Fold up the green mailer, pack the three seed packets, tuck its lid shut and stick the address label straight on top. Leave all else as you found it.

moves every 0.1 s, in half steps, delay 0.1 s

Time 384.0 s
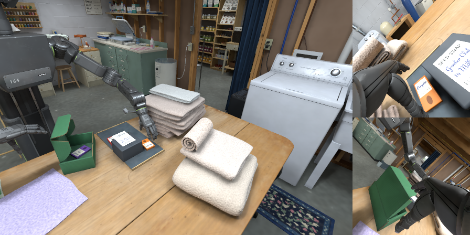C531 R365609380520591537544458580081t512490603i518588604m503589605r490590602l476588586e278557339 L464645441499600500436499577081t511520598i517404601m503401599r489400597l477405581e401589515

L496568503t502501499i500497497
L496552503t502501500i500497497
L498532502i500497497
Li500497497
Li500497497
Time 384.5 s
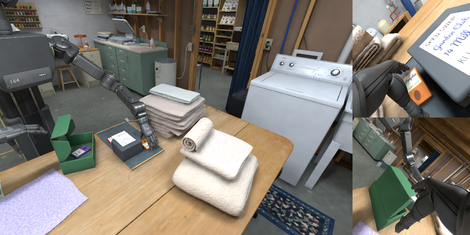C531 R365609380520591537544458580081t512490603i518588604m503589605r490590602l476588586e278557339 L464659442500600500436499577081t513521598i518404601m503400599r489400597l476403578e399593510

Li500497497
Li500497497
Li500497497
Li500497497
Li500497497
Li501497497
L498496502i501497497
Li501497497
Li500497497
Li500497497
Li500497497
Li500497497
Lt500494503i500511504m500505503r500506504l500505504
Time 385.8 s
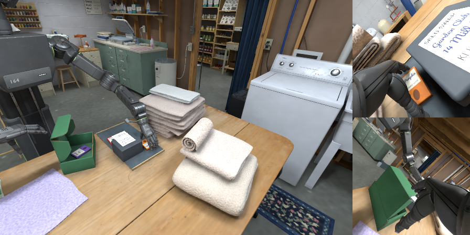C531 R365609380520591537544458580081t512490603i518588604m503589605r490590602l476588586e278557339 L464659442500600500436500577081t513521598i518404601m503400599r489400597l476403578e399593510

Lt500488506m500511506r500512506l500510508
Li500509503m500512505r500513505l501510508
Lt500492503i500504500m500511503r500513502l501510506
Lt500497501i500497499m500506501r500505500l500505503
Lt500493502i500499500m500497500l500502501
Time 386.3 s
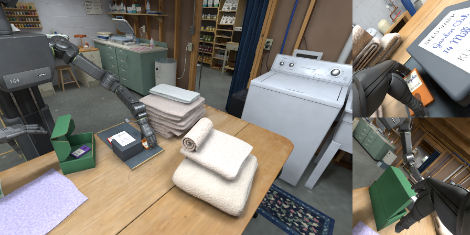C531 R365609380520591537544458580081t512490603i518588604m503589605r490590602l476588586e278557339 L464659442500600500436500577081t513514602i517416606m503414605r489416602l477416588e399593510

Lt500488504i500502501m500496500
Lt500486504i500506502m500497500
Lt500489503
Lt500488503i500509502m500502500r500503501l499499500
Li500508502r500502501
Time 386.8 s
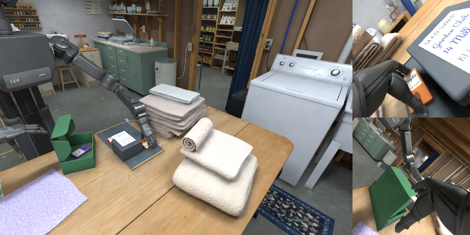C531 R365609380520591537544458580081t512490603i518588604m503589605r490590602l476588586e278557339 L464659442500600501436499577081t512511603i518415605m503411605r489415602l477418589e399593510

hold
hold
L495480505
L491454508
L482420514
L472396522e512472573
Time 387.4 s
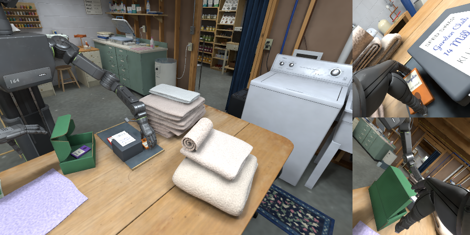C531 R365609380520591537544458580081t512490603i518588604m503589605r490590602l476588586e278557339 L464657442500600501436500577081t512511603i518416606m503413605r489416602l476417588e399592511

L453384531
L434382539
L413396537498510500500
L397414527498522502500
L394444510498536502500t502488503
